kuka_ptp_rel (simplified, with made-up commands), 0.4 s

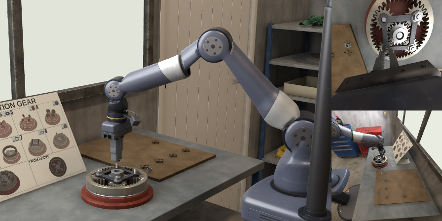R joints -26 52 60 1 68 -167, 574 253 106, 0 1 -100, -21 98 1, 16. Torso joints 542. Base. Camera -532 1414 673, 60 -76 -25, -78 -62 2

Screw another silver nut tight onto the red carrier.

PTP_REL {A1 -0.34, A2 0.96, A3 0.82, A4 -0.79, A5 -1.71, A6 0.51}
GRIP(0.1)
